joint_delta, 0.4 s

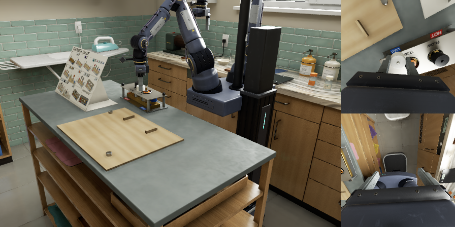R joints -42 10 -3 90 -15 92 39, 348 -80 366, 0 0 -100, 0 -100 0, 110. L joints -24 36 -101 120 39 51 -35, 228 466 121, 0 1 -100, 85 -53 0, 41. Torso joints 562. Base. Camera -947 1272 563, 70 -60 -38, -65 -76 1

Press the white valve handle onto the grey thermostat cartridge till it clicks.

R500499500501500499501500 L391621432547584571764490 B500500500
